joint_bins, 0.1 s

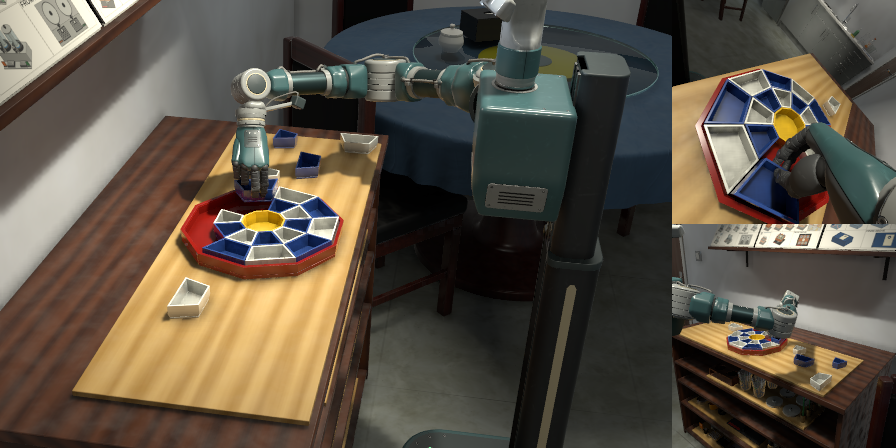R joints 71 43 -69 82 104 -83 -71, 552 -141 74, 5 -9 -100, -25 96 -10, 0, tips 15 39 124, 24 52 125, 6 53 124, -10 43 55, -22 42 51. Torso joints 657. Base. Camera 168 1489 944, 11 -86 -49, -99 -15 3

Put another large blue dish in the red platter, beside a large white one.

126 128 128 128 127 129 127 0 128 128 128 128 128 128 128 128 128 128 128 128 128 128 128 128 128 128 128
